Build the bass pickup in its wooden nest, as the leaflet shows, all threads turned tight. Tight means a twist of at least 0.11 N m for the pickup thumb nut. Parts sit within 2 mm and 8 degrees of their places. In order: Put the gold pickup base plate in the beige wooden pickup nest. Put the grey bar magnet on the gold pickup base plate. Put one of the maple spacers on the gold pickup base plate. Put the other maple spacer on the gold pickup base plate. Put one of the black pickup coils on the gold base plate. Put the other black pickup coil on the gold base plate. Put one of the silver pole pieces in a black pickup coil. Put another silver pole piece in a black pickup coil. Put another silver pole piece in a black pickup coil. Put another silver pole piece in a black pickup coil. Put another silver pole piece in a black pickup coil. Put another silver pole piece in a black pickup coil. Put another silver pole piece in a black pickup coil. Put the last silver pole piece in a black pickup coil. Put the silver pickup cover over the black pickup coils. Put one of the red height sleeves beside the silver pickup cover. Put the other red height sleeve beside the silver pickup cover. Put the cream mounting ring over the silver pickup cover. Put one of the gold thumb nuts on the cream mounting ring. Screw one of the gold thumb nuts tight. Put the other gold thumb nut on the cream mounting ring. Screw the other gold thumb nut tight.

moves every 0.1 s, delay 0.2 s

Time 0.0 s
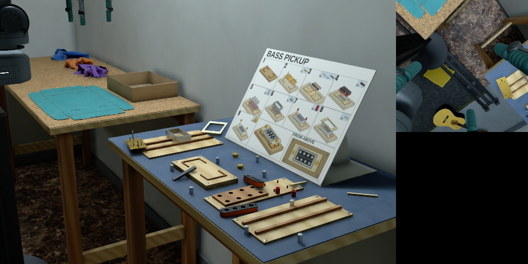C518 R408541665500600500586500550128e356465636

hold
B501500501
B504500504
B508500508
B513500512
B517499516
B521499521
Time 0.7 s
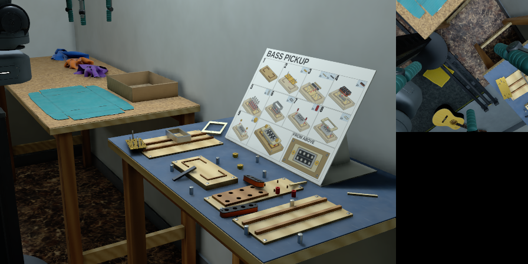C518 R408541665500600500586500551128e357465635

B526499525
B530498528
B533497531
B537496534
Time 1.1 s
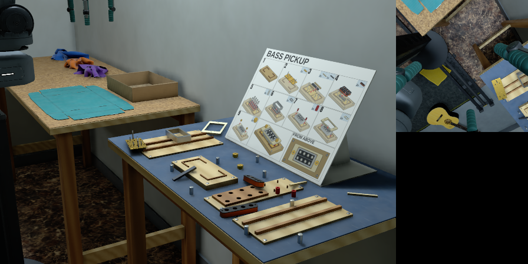C518 R410541663500600500583500556128e362465630

B542495538
B545493542
B549490545
B552488547
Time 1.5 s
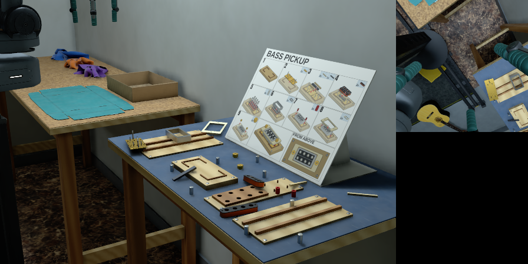C518 R415541659500600500576500565128e370465621

B555486550
B557483552
B559479555
B561476557
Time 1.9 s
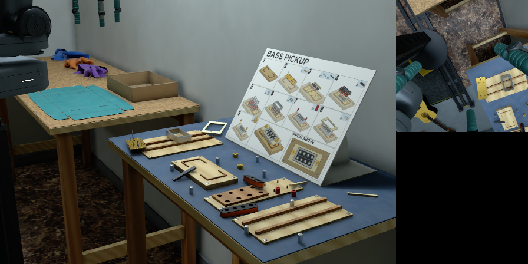C518 R420541651500600500566500575128e380465608

B562473558
B562468560
B561465561
B562463563
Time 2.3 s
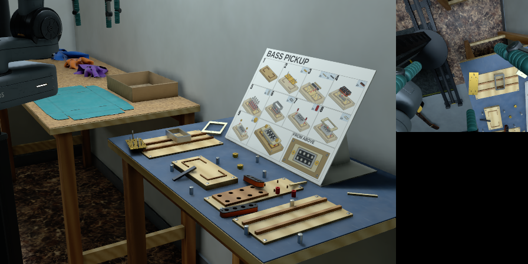C518 R423541642500600500554500584128e392465591

B560459563
B558455564
B555454564
B551452564
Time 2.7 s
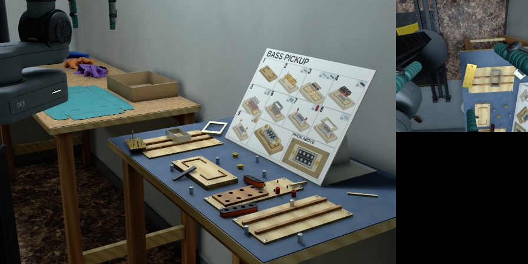C518 R424542626500600500535501594128e403465571

B548450564
B545449563
B541449562
B537449562
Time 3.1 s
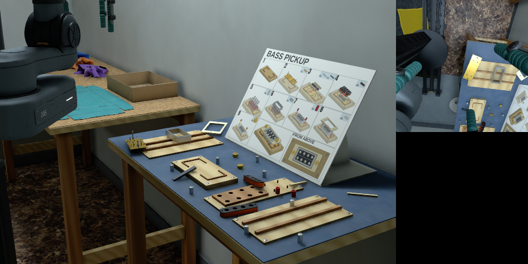C518 R422542609500600500516500599128e412465551

B532450560
B529451559
B525453557
B521455554
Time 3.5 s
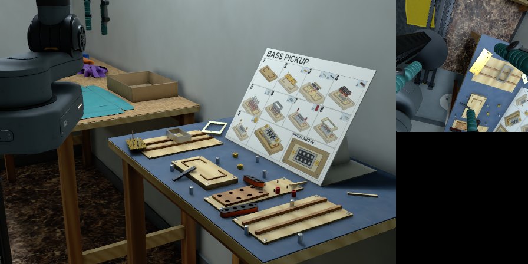C518 R418541591500600500497500600128e419465533

B518457552
B514460550
B512463548
B510466545
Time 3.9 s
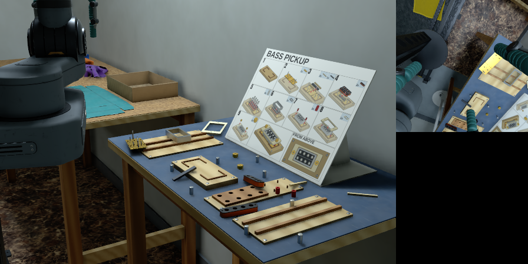C518 R413541577500600500482500598128e423465517

B507469542
B506472539
B505476535
B503479531
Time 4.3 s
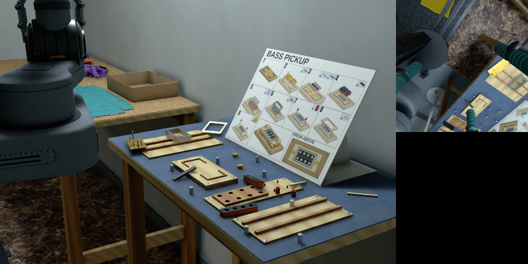C518 R407541563500600500468500595128e424465505

B502482528
B501484524
B500487520
B501490516
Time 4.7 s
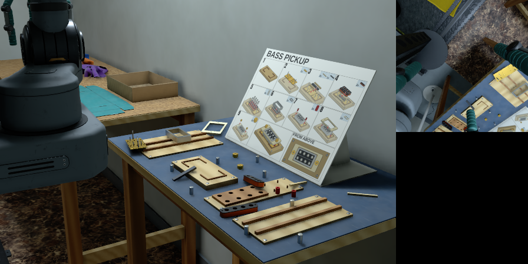C518 R400541552500600500457500590128e425465498

B501493513
B500495509
hold
hold
